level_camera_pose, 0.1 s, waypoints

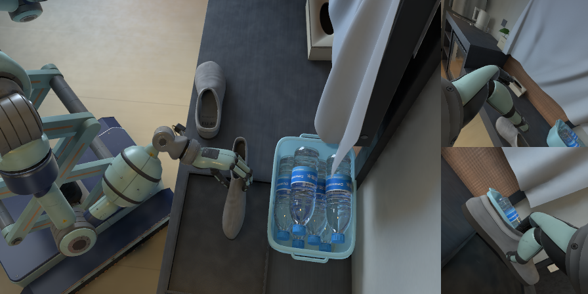R 2 1087 436, 39 82 -41, 90 -43 1, 34, tips 15 23 124, 21 71 125, 4 73 125, -12 72 121. L -251 836 889, 75 42 -51, -56 -1 -83, 96, tips 15 12 123, 21 -106 124, 4 -106 125, -13 -107 122. Camera 1765, -3 90 44, 100 4 0
R500772359539582459590457501034t500500500i500500500m500500500r500500500 L437709472575542449444499417096t500500500i500500500m500500500r500500500

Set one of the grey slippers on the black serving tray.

R504780337536582455590456493020t500522494i500489498m500495499r500496499
